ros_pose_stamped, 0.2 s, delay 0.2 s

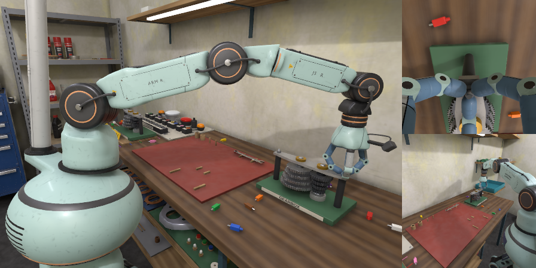R 385 -574 926, 0 0 -100, -68 73 -1, 9, tips 0 -12 131, 11 6 132, -11 6 132. Base. Camera -362 -630 1246, 76 58 -30, 61 -79 1
pose: {position: {x: 0.3854, y: -0.5736, z: 0.9264}, orientation: {x: -0.367, y: 0.930, z: -0.003, w: 0.000}}
gripper: {position: 0.0087}
thumb: {thumb_x: 0.0000, thumb_y: -0.0123, thumb_z: 0.1315}
index: {index_x: 0.0109, index_y: 0.0057, index_z: 0.1319}
middle: {middle_x: -0.0107, middle_y: 0.0064, middle_z: 0.1317}
base: {forward: 0.0000, left: 0.0000, turn_left: 0.000}

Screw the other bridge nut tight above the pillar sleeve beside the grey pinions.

pose: {position: {x: 0.3854, y: -0.5736, z: 0.9273}, orientation: {x: -0.392, y: 0.920, z: -0.002, w: 0.000}}
gripper: {position: 0.0091}
thumb: {thumb_x: 0.0000, thumb_y: -0.0137, thumb_z: 0.1318}
index: {index_x: 0.0120, index_y: 0.0058, index_z: 0.1323}
middle: {middle_x: -0.0119, middle_y: 0.0071, middle_z: 0.1318}
base: {forward: -0.0001, left: -0.0001, turn_left: 0.000}
